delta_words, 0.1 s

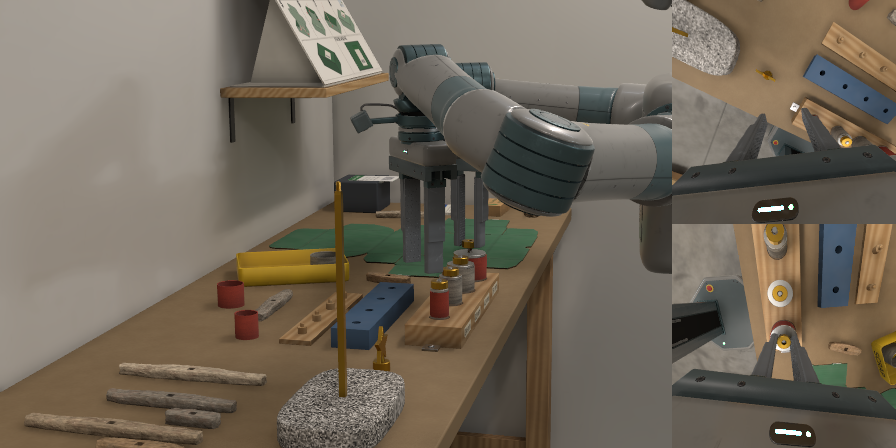R 216 389 1842, 0 100 0, -87 0 50, 25. L 112 347 1517, 0 100 0, -33 0 95, 65. Base. Camera 1290, 0 19 98, 100 2 0

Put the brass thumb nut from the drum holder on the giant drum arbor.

R down 7 away 1 close 25 B500500500
